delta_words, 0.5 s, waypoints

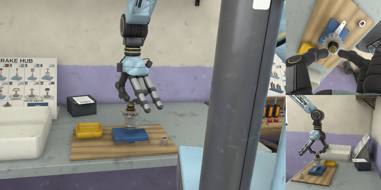R -32 292 925, 0 100 -1, 68 -1 -74, 24, tips 0 -25 158, 30 121 160, 0 22 160, -30 121 160. Camera 453, 1 27 96, 100 -4 0

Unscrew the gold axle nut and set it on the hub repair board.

R right 1 down 4 away 1 ccw 1 close 14t500506500i500504496m500491500r500504496
